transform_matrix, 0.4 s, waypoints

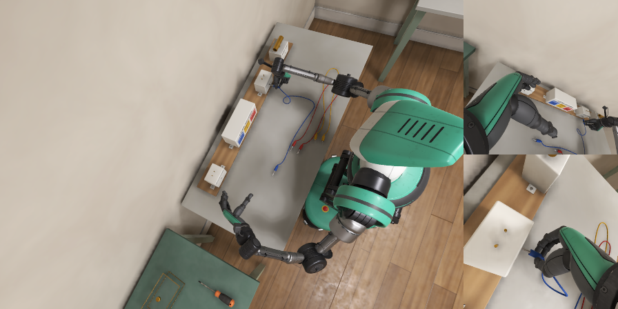R 613 -306 59, 6 42 -91, -9 -90 -42, 7, tips 15 38 122, 23 62 124, 6 60 123, -10 43 56, -22 42 51. L 478 362 360, 21 -91 -36, -92 -31 25, 96, tips 15 12 123, 21 -106 124, 4 -106 125, -13 -107 122, -28 -104 102. Base. Camera 239 411 1402, 30 -17 -94, -87 -44 -20
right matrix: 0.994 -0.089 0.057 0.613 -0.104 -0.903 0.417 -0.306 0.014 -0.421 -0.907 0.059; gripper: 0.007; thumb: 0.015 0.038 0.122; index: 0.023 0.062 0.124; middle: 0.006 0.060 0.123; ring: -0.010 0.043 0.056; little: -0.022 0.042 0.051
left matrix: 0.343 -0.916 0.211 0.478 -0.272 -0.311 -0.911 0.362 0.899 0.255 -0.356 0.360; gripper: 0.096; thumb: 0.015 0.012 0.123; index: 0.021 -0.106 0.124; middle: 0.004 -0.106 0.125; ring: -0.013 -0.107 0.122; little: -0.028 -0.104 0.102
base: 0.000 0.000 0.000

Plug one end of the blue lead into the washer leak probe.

right matrix: 0.994 -0.088 0.058 0.623 -0.105 -0.903 0.417 -0.306 0.015 -0.421 -0.907 0.059; gripper: 0.000; thumb: 0.016 0.047 0.119; index: 0.022 0.056 0.123; middle: 0.006 0.056 0.122; ring: -0.010 0.042 0.056; little: -0.021 0.041 0.051
left matrix: 0.343 -0.916 0.210 0.478 -0.272 -0.311 -0.911 0.362 0.899 0.255 -0.356 0.360
